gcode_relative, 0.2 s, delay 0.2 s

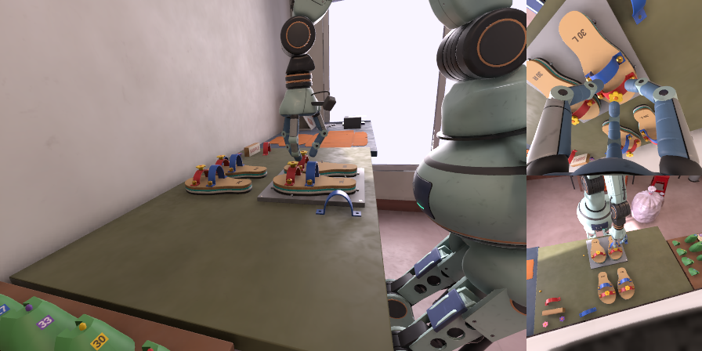R 328 70 110, 0 -1 -100, 91 41 0, 36, tips 0 -26 147, 23 13 147, -23 13 147. Base. Camera 199 699 254, 33 -90 -29, -94 -32 -8

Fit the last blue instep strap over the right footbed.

G91 G1 X-29.4 Y30.9 Z-13.8 A-0.1 B-0.3 C12.4 S36.5
